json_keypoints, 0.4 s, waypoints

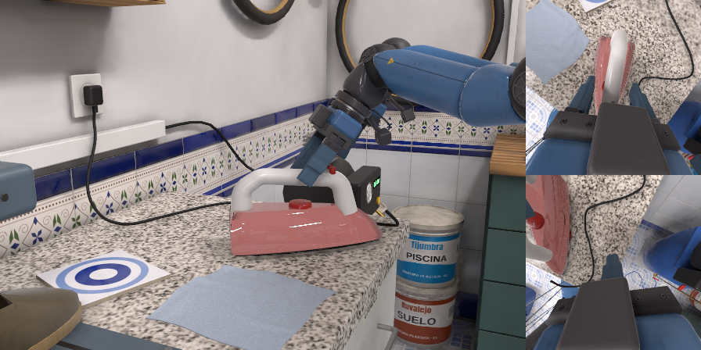R 528 -195 996, 40 29 -87, 57 -82 -1, 0. L 529 21 996, 51 30 -81, 51 -86 0, 64. Camera 205 874 1208, 42 -88 -23, -91 -42 -1
{"right": {"points": [479.5, -229.7, 1100.3, 522.2, -186.8, 996.2, 533.7, -203.2, 996.1]}, "left": {"points": [468.6, -14.8, 1093.4, 550.9, -14.6, 996.4, 507.7, 57.5, 996.4]}}

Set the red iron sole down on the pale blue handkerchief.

{"right": {"points": [479.2, -229.8, 1100.3, 521.8, -186.8, 996.2, 533.5, -203.4, 996.1]}, "left": {"points": [484.5, -4.0, 1065.7, 566.9, -4.0, 968.9, 523.8, 68.2, 968.7]}}
